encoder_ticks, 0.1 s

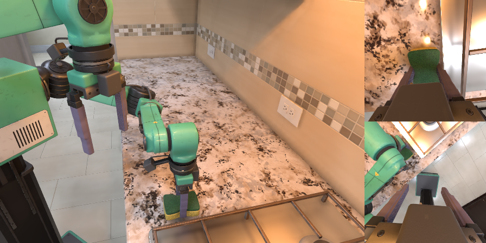R joints 134 1 -97 73 134 -97 72, 413 69 296, 0 0 -100, 0 -100 0, 80. L joints 61 42 -61 96 70 -100 89, 510 199 21, 0 0 -100, 67 -74 0, 50. Torso joints 785. Camera 727 -180 562, -43 74 -52, 86 51 2
3576,2059,943,2881,3574,939,2870,80,2745,2526,1348,3138,2842,915,3057,50,785

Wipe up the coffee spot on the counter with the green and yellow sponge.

3576,2059,943,2879,3574,939,2870,80,2758,2508,1345,3087,2835,921,3026,48,785
